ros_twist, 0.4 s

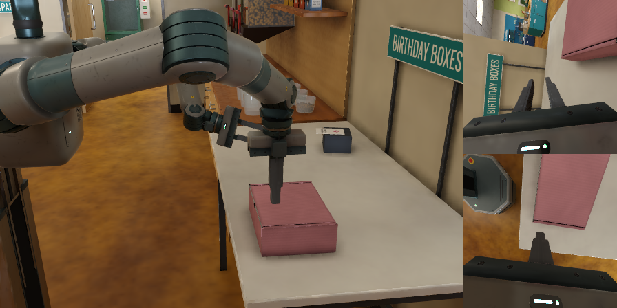R 623 -180 979, 0 0 -100, 100 0 0, 0. L 682 201 998, 94 -26 -23, -30 -24 -92, 31. Base. Camera 431 -1154 1474, 8 93 -36, 100 -9 -1

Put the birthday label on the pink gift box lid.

right_twist: {linear: {x: -0.001, y: 0.001, z: 0.002}, angular: {x: 0.00, y: 0.00, z: 0.00}}
right_gripper: {position: 0.000}
left_twist: {linear: {x: 0.006, y: 0.026, z: 0.022}, angular: {x: 0.49, y: -0.24, z: -0.09}}
left_gripper: {position: 0.031}
cmd_vel: {linear: {x: 0.000, y: 0.000}, angular: {z: 0.000}}
